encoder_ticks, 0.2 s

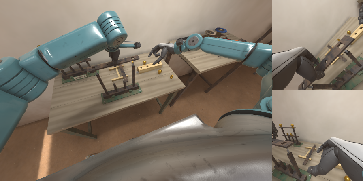R joints 72 74 -79 99 112 -29 21, 528 -283 268, 0 70 -71, 100 0 0, 37, tips 15 11 124, 15 82 125, 6 44 74. L joints 89 -1 -78 83 43 -100 73, 527 -52 311, 0 14 -99, -100 0 0, 13, tips 14 -27 124, 15 -66 125, 6 -45 63. Torso joints 332. Base. Head -21 57. Camera 126 -24 634, 51 -19 -84, -35 -94 0
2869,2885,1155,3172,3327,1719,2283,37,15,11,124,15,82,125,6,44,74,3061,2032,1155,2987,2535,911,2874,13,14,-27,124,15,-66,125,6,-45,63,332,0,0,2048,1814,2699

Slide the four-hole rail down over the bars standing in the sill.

2869,2885,1155,3173,3326,1719,2284,37,15,12,124,16,82,126,6,43,74,3052,2033,1150,2990,2528,915,2879,0,15,-49,117,18,-44,117,6,-45,63,332,0,0,2048,1815,2698
